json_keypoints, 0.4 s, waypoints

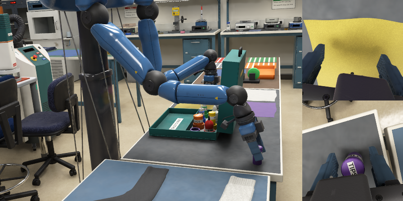R 735 -195 42, 37 3 -93, 8 -100 0, 56. L 335 424 57, 0 0 -100, 0 -100 0, 94. Base. Camera 975 -1358 586, -48 83 -28, 87 48 -6
{"right": {"points": [690.3, -198.6, 153.6, 731.5, -156.9, 42.2, 738.0, -232.7, 42.1]}, "left": {"points": [334.5, 423.7, 177.1, 335.0, 367.0, 57.0, 334.9, 481.0, 57.3]}, "base": [0.0, 0.0, 0.000]}

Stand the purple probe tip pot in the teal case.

{"right": {"points": [689.6, -198.1, 154.2, 731.4, -162.3, 42.8, 736.8, -226.1, 42.8]}, "left": {"points": [334.3, 423.6, 177.2, 334.8, 367.0, 57.1, 334.7, 481.0, 57.4]}}
